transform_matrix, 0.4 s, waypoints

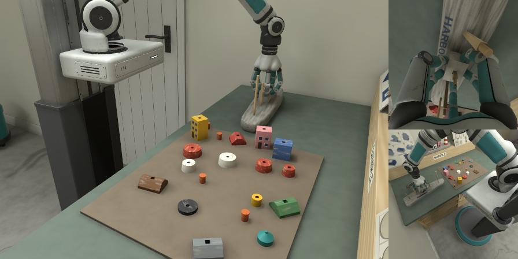R 537 379 901, 0 0 -100, 79 -61 0, 46, tips 0 -28 146, 34 -11 146, 17 24 147, -21 29 146, -27 -9 146. Base. Camera 741 -794 1292, -36 82 -44, 91 41 1
matrix: 0.608 0.794 0.004 0.537 0.794 -0.608 0.004 0.379 0.005 0.001 -1.000 0.901; gripper: 0.046; thumb: 0.000 -0.028 0.146; index: 0.034 -0.011 0.146; middle: 0.017 0.024 0.147; ring: -0.021 0.029 0.146; little: -0.027 -0.009 0.146
base: 0.000 0.000 0.000

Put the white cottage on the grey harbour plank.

matrix: 0.608 0.794 0.005 0.537 0.794 -0.608 0.004 0.380 0.006 0.001 -1.000 0.898; gripper: 0.048; thumb: 0.000 -0.030 0.146; index: 0.035 -0.011 0.146; middle: 0.018 0.024 0.147; ring: -0.021 0.030 0.146; little: -0.028 -0.009 0.146
